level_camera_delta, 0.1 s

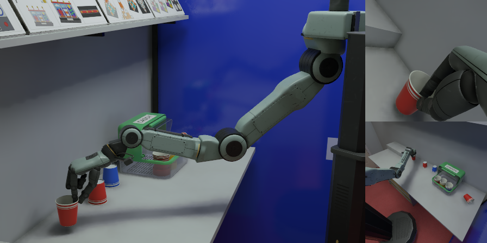R -334 633 1394, -26 96 -10, -92 -28 -28, 0, tips 20 47 148, 23 61 150, 8 52 84, -13 49 75. Base. Camera 742, 0 26 97, 100 -1 0

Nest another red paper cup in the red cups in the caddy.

R521481525499508503500t501509497i502492497m500500496r500500497 B500500500
